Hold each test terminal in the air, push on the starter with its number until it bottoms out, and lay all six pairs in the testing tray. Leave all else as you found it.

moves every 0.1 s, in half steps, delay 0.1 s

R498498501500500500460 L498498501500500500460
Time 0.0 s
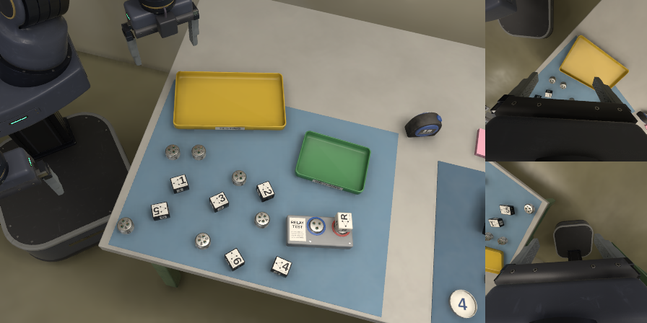C565 R417673307500600500412500453110e347583324 L471666387500600500588500547110e418572432

R503502505497496499460 L500502496500496500460
R510506511496492497460 L503508487503490501460
R525516523490484494460 L511518470504476503500
R543526536484472490460 L521528449507462505500
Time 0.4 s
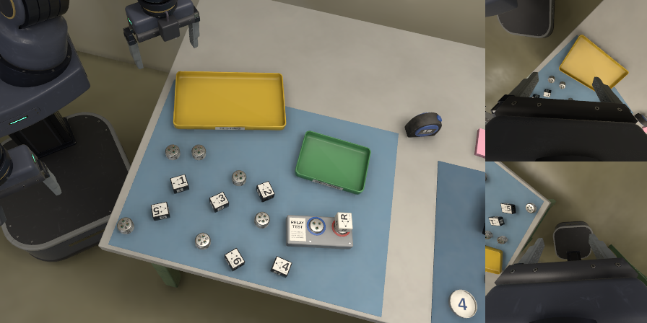C565 R420674309502600497414500448076e349583325 L473668384499600502584500554094e422571429

R559534551479462486472 L529538434508450507460
R566538554479460481500 L530542426508446507468
R568540559478458480500 L531542424508444507500
R571538560479456477500 L530542422507442510500
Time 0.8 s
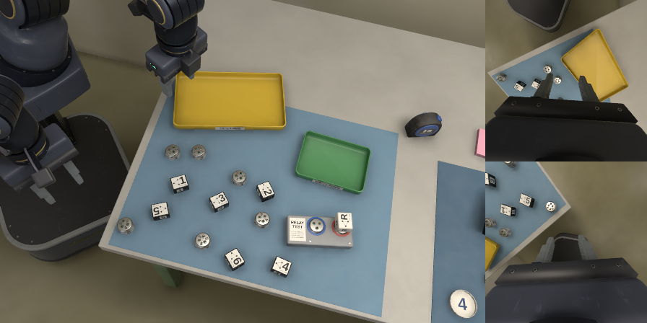C565 R434683320516597485432500426048e357584331 L479677369491599506558500581048e440575413

R574538561482456473500 L532544421505442511500
R572538562484456472500 L532544421504442512500
R574538566485454471500 L531544419504442512500
R572538567488456472500 L531544419501442511500
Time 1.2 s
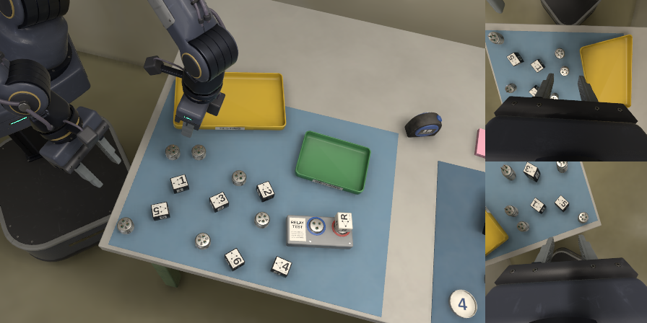C565 R449691333540590483460500409048e366587339 L487686353480598505520500598048e454584396

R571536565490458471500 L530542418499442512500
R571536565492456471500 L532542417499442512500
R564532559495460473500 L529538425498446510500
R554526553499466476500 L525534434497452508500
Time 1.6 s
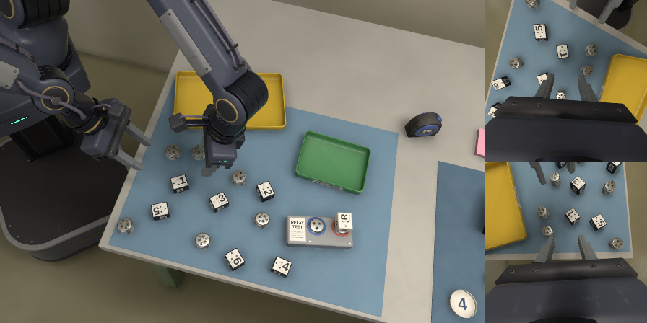C565 R464699347560580493489500401048e376594350 L494696336472596495479499598048e463595384

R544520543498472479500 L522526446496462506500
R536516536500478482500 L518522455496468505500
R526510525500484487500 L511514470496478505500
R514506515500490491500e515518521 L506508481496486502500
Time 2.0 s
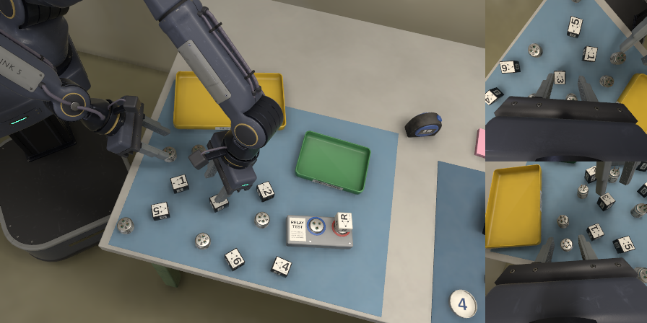C565 R472703354569572504506500400048e383599360 L498701326469594486457499590048e467602378

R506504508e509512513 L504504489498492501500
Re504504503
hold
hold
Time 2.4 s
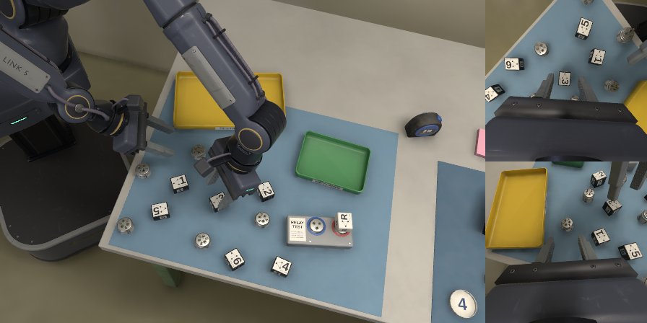C565 R473704355571571505508500400048e384601361 L499702325469594484454500589048e467603378

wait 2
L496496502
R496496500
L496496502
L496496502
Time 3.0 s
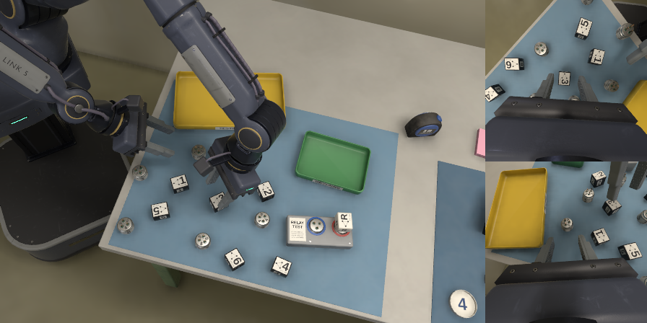C565 R473703355571571505508500400048e383600361 L499701325470594484454500589048e467603378

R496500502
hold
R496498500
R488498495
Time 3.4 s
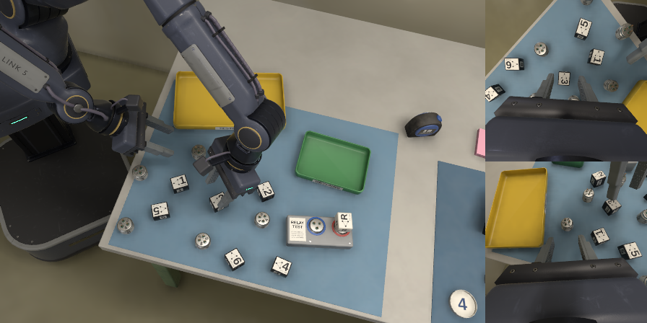C565 R473704355571571505508500400048e383600362 L498701325470594484454500589048e467603378

R477498485
R461498473500504500500e492490511
R450498463500506500500e489488514
R446498460500506500500
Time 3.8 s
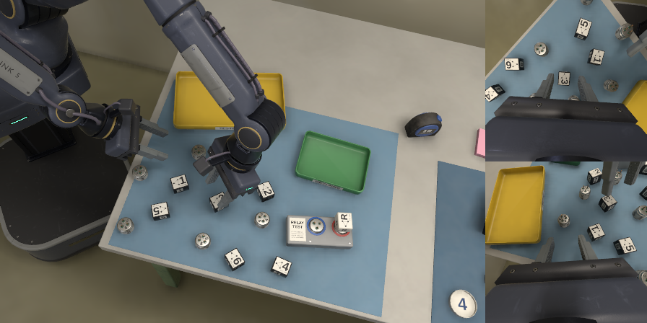C565 R467703351571571504506500400048e381598364 L498701325469594484454500589048e467603378

R450498463500506500500
R458498470 L497498499
R466498477500502500500
R476500483500502500500
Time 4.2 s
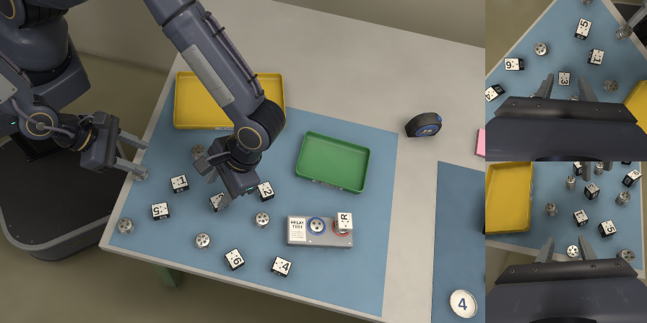C565 R458703344571571502503500400048e379595363 L498701325469594484454500589048e467603378

R485500492500502500500
R492498497
hold
hold
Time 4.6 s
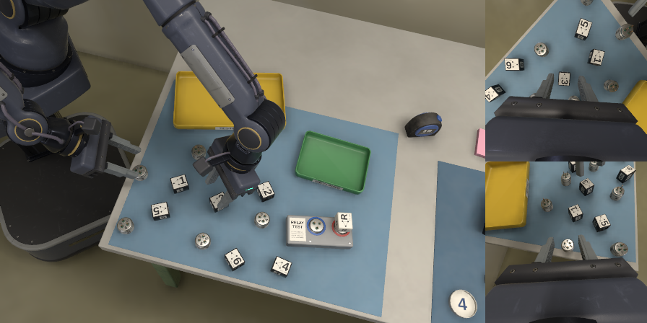C565 R456703342571571501502500400048e379595363 L498701325469594484454500589048e467603378

R498500501
R498502501 L498500501
R500512500500502500500 L500510500
R502524499 L502522499
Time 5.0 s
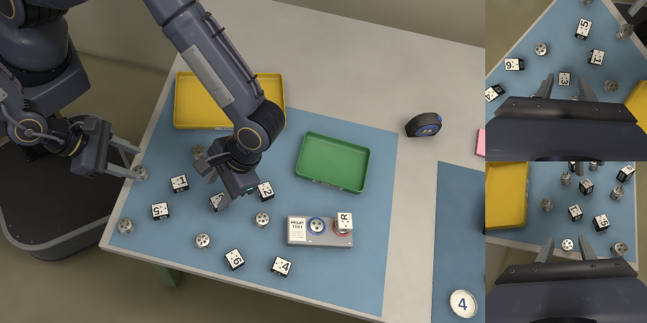C565 R456704342570571501501500400048e380596363 L498702325470594484454500589048e468603378

R500534500499502498500e527534522 L502534499
R497538499499502498500e528538524 L500538500500498500500
R496536500e524534517 L497534499
R497528499e519526506 L496526500
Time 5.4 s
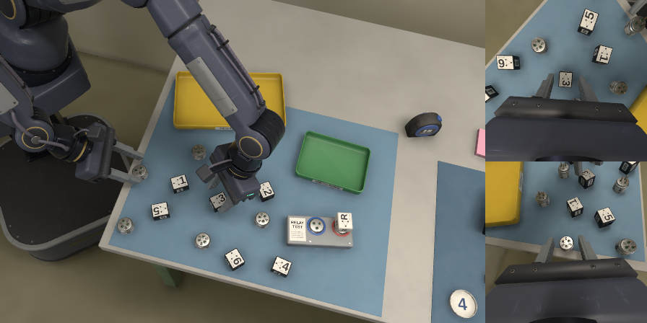C565 R456712341571571500500500400048e385603367 L499710324469594484453500588048e470608376

R498518501e513518503 L497518499
R498510501e507510501 L498510501
Re504506500
hold
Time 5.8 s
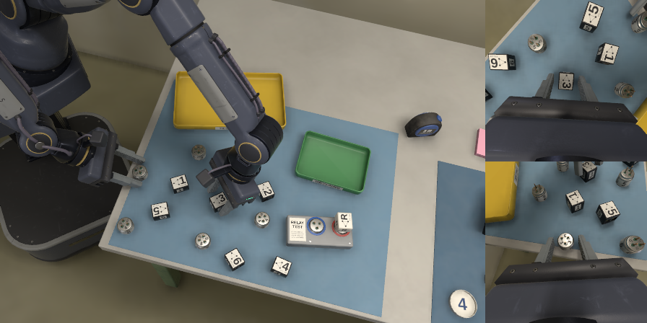C565 R456715341571571500500500400048e386605368 L499713324470594484453500588048e471609375

hold
R496498502500500500460 L498498501500500500460
R496498502500500500460 L498498501500500500460
R498498501500500500460 L498498501500500500460
hold
R498498501500500500462 L496498502499500498460
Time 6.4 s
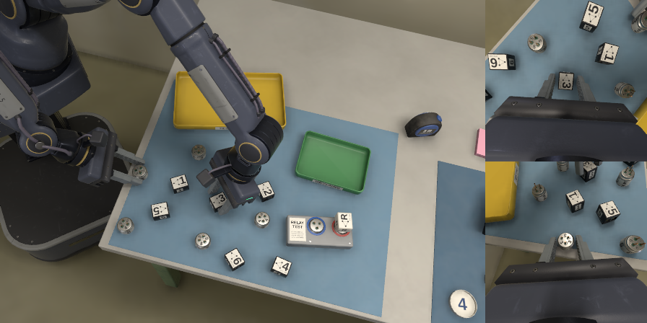C565 R456715341571571500500500400032e386605368 L499713324469594484453500588029e471609375

L496498502499500498470
hold
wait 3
R497486499 L498484501
R498472501 L498468501
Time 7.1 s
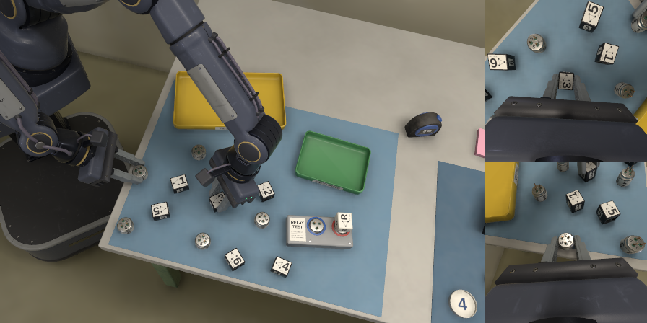C565 R456715341571571500500500400032e386604367 L499713324470594484453500588029e470609376

R504446500500498500500 L496442505500502500500
R516432501500496500500 L491422513500506500500
R541440502500488500500e472468436 L485418532500512500500
R563460504500484500500 L478426549500518500500
